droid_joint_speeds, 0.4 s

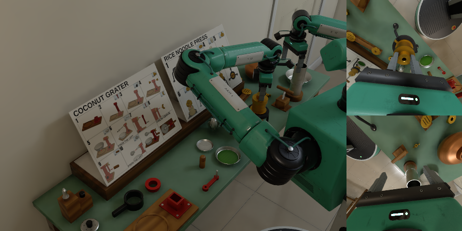R joints 95 62 -82 108 -84 100 -30, 543 -349 223, 0 1 -100, 97 -25 0, 104. L joints 108 8 -98 102 -74 81 140, 461 -87 206, 1 0 -100, -75 67 0, 33. Torso joints 542. Base. Camera -373 916 1111, 64 -44 -63, -56 -83 0

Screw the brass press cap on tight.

[0.00, 0.00, 0.00, 0.00, 0.00, 0.00, 0.00, 0.05, -0.16, 0.02, 0.16, 0.01, -0.14, 0.14, -1.99, 0.79, 0.000, 0.000, 0.000, 0.000]
